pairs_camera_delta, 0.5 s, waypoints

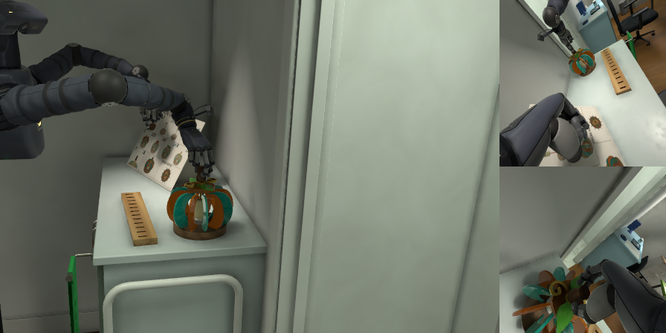R -150 13 1497, -3 96 28, 62 24 -75, 32, tips 15 23 125, 24 69 126, 6 69 125, -10 42 58, -22 40 53. L -405 -160 1914, -5 96 28, -61 -26 75, 0, tips 21 -44 80, 17 -48 125, 6 -43 74, -10 -40 66, -22 -39 59. Base. Camera 1592, 5 -96 -28

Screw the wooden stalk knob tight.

R: position x=+0 y=-2 z=+0 rotation rx=+3.0 ry=-57.3 rz=-16.9 grip=-1 thumb thumb_x=+0 thumb_y=+1 thumb_z=+0 index index_x=+0 index_y=+1 index_z=+0 middle middle_x=+1 middle_y=+0 middle_z=+0 ring ring_x=+0 ring_y=-2 ring_z=+6 little little_x=+1 little_y=+0 little_z=+4 | L: position x=+0 y=+0 z=+0 rotation rx=+0.1 ry=+0.0 rz=+0.0 thumb thumb_x=+1 thumb_y=-1 thumb_z=+1 index index_x=+0 index_y=+0 index_z=+0 middle middle_x=+0 middle_y=+0 middle_z=+0 ring ring_x=+1 ring_y=+0 ring_z=+1 little little_x=+0 little_y=+0 little_z=+0 | base forward=+0 left=+0 turn_left=+0.0
